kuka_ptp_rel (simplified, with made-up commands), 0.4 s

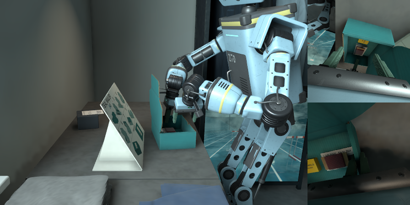R joints 72 19 -88 94 47 -80 75, 441 -34 57, 21 2 -98, 6 -100 -1, 9. L joints 31 45 -24 114 74 -84 131, 394 214 141, 4 -53 -85, 100 7 0, 80. Torso joints 489. Base. Camera 640 1404 540, -9 -96 -26, -100 9 1

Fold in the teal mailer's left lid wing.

R: PTP_REL {A1 -0.03, A2 0.98, A3 0.13, A4 0.86, A5 0.06, A6 0.02, A7 -0.17}
R: GRIP(0.0)
L: PTP_REL {A1 3.66, A2 0.57, A3 -3.09, A4 -0.73, A5 0.13, A6 -3.94, A7 -5.92}
